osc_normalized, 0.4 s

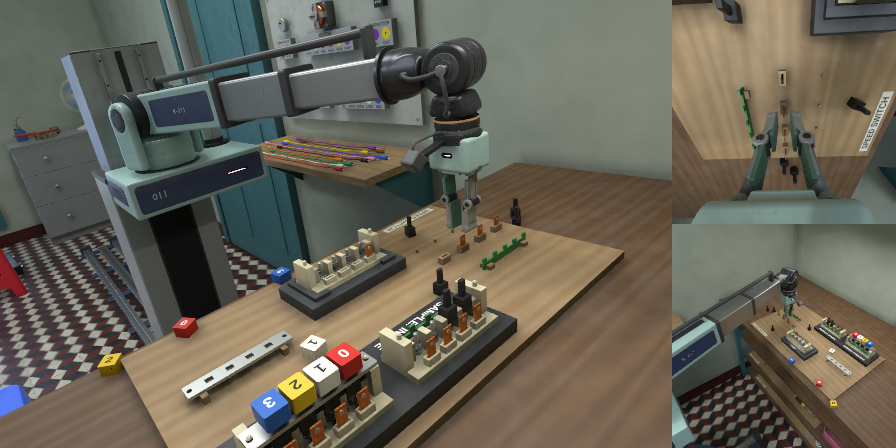R 798 198 68, 0 0 -100, -100 0 0, 16. Base. Camera 1196 -319 352, -76 53 -38, 62 77 -15

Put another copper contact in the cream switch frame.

[0.000, 0.000, -0.074, 0.000, 0.000, 0.000, 0.68, 0.000, 0.000, 0.000]
